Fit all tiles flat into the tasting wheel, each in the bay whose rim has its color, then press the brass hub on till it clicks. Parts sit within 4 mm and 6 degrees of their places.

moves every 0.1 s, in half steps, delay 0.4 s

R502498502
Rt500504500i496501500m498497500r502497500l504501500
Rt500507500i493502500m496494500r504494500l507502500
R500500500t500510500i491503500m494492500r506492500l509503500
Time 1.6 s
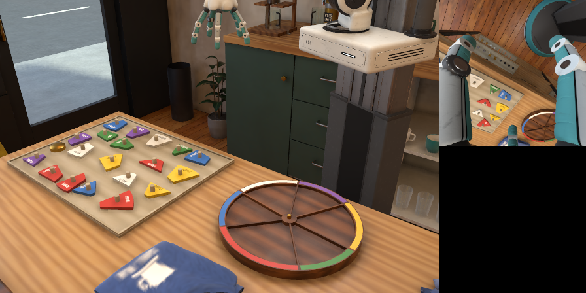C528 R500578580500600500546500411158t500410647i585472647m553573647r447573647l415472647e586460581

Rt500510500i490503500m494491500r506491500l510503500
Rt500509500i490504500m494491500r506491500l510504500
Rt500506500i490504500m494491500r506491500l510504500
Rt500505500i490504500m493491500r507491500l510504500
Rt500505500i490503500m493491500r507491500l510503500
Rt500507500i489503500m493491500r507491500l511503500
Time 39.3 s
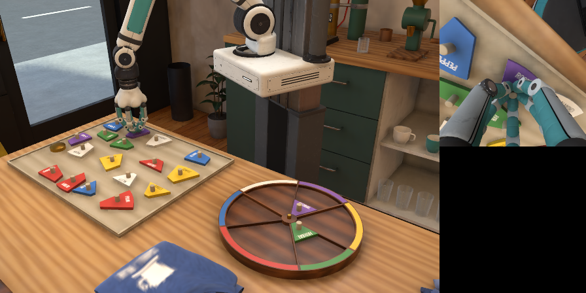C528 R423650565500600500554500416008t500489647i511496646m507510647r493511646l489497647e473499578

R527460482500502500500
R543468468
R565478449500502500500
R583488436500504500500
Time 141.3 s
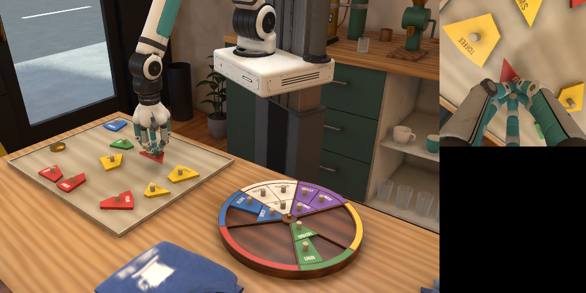C528 R451641508500600500423500564008t500489646i511497647m507510646r493510647l489496647e492497554

R595498412
R595498410498502500500
R595498410i480507486m491487490r513483487
R593498409
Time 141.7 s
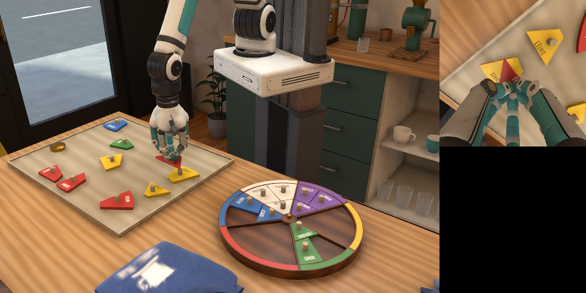C528 R467637492499600501423499564007t500489646i511497647m507510646r493510647l489496647e501496548

R595498412500500498500
R595498412
R595500412498502500500
R595500412
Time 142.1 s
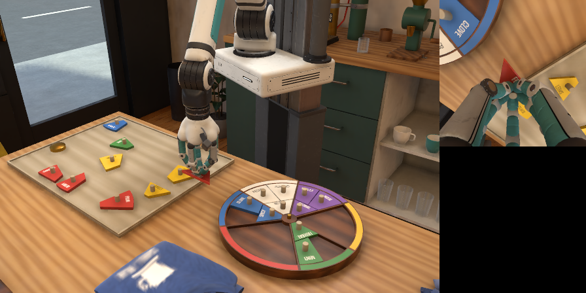C528 R487637472499600501424499565008t500489646i511497647m507510646r493510647l489496647e510500538

R592502415
R585506420
R569510434
R552514451r513483486l517507488
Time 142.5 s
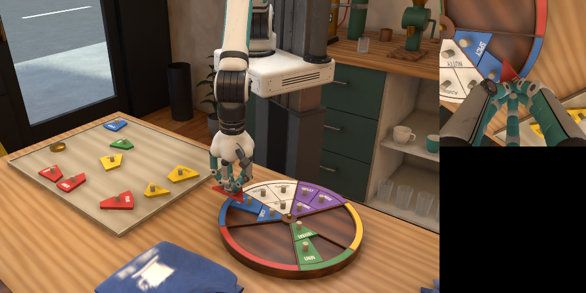C528 R508638452499600501424499565008t500489646i511497647m507510646r493510647l489497647e519508528

R530518474
R514518490
R504514499
R502510500i479508486m491488491l517506489
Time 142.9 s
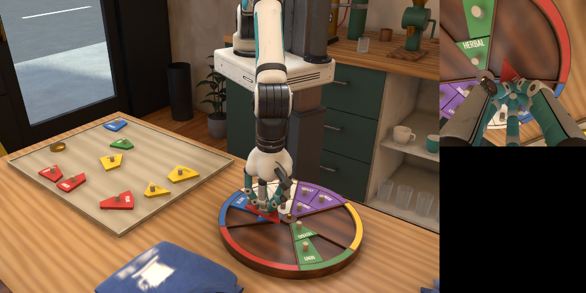C528 R526639434499600501424499566008t500489646i511497647m507510646r493510647l489497647e527520518

R502506502
hold
hold
hold
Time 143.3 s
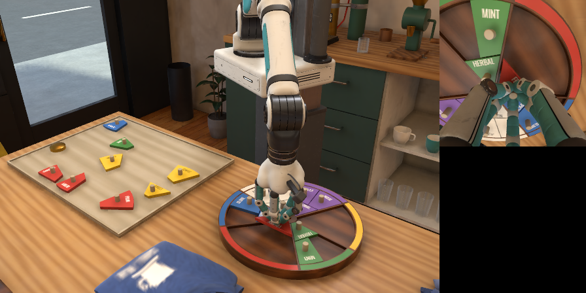C528 R530643430499600501424499566008t500489646i511497647m507510646r493510647l489497647e529525515

R499502504500504500500
R501506504500508500500
R502508502
R502508502
R501508504
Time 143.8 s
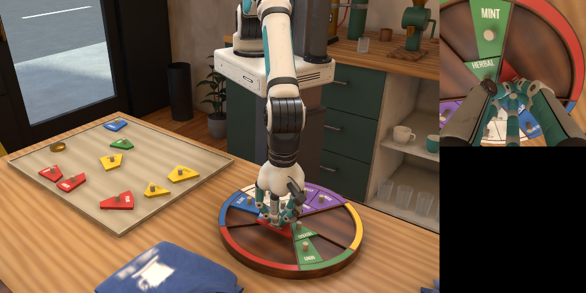C528 R531645430500600500424499566008t500489646i511497647m507510646r493510647l489497647e529525515

R503506507
R503504507
R503502507t500513492i479508485m491489491r514482485
hold
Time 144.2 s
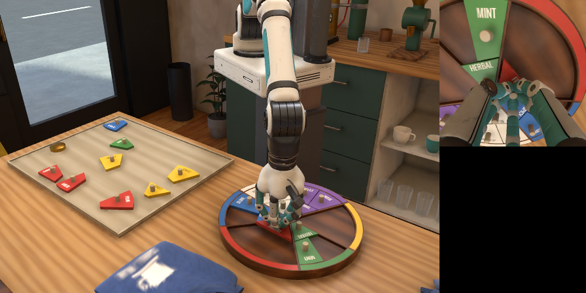C528 R531647430500600501427499568008t500489646i511497647m507510646r493510647l489497647e529526514

hold
hold
Rt500507496i489504493m495494496r507490493l508503495
Rt500499500i499500500m500499500r500499500l501500500
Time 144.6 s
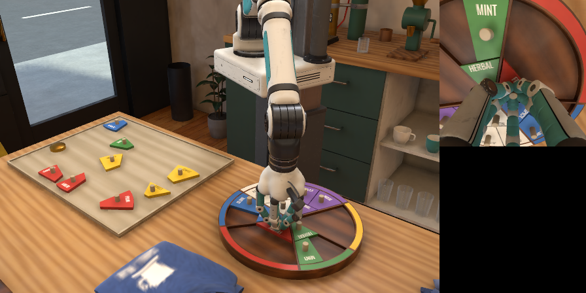C528 R531648430500600500427499568008t500489646i511497647m507510646r493510647l489497647e530527514

Ri501500500m500501500r500501500l499500500
Rt500499500m500501500
Ri500500499m500501499r500501499l499500499
Rt500499499i501500499m501501499r499501499
Rt500497499i503499499m502503499r498503499l497499499
Rt500496500l497499500
Rt500498500i503499500m501501500r499502500
hold
R502490502m500499501
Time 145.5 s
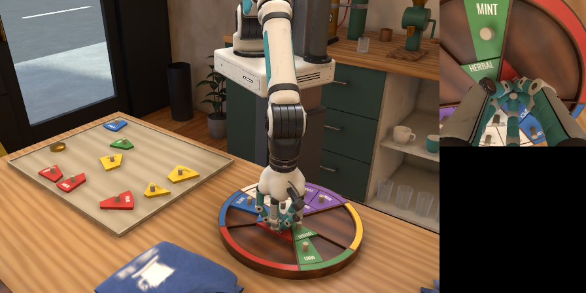C528 R531648430500600501427499568013t500487646i513496647m509513646r492512647l487496646e530527514

R502480502
R497470504r500499500
R493462505i499500500
R478462511t500496500i503498500m502503500r497502500l496498500
